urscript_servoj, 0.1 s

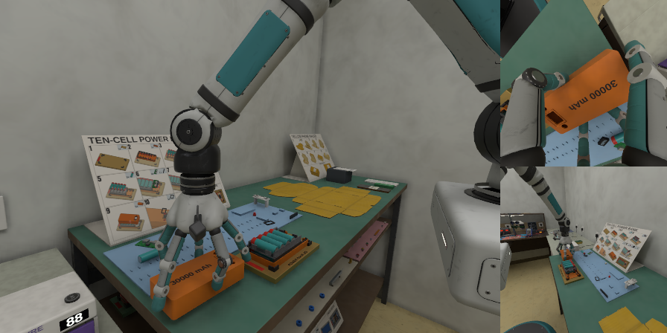R joints -26 34 108 1 39 35, 516 227 42, -1 0 -100, 99 -17 -1, 84, tips 0 -50 146, 93 -31 143, 29 40 146, -29 40 146, -93 -31 143. Torso joints 647. Base. Camera 221 526 305, 53 -83 -16, -84 -54 3
servoj([-0.4564, 0.5862, 1.8820, 0.0100, 0.6842, 0.6182])
rq_move(120)
set_thumb([0.000, -0.050, 0.146])
set_index([0.093, -0.031, 0.143])
set_middle([0.029, 0.040, 0.146])
set_ring([-0.029, 0.040, 0.146])
set_little([-0.093, -0.031, 0.143])
set_torso([0.647])
set_base([0.000, 0.000, 0.0000])

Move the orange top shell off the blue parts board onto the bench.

servoj([-0.4570, 0.5930, 1.8807, 0.0101, 0.6787, 0.6184])
rq_move(144)
set_thumb([0.000, -0.043, 0.145])
set_index([0.094, -0.031, 0.143])
set_middle([0.028, 0.035, 0.145])
set_ring([-0.027, 0.036, 0.145])
set_little([-0.094, -0.031, 0.143])
set_base([0.000, 0.000, -0.0001])
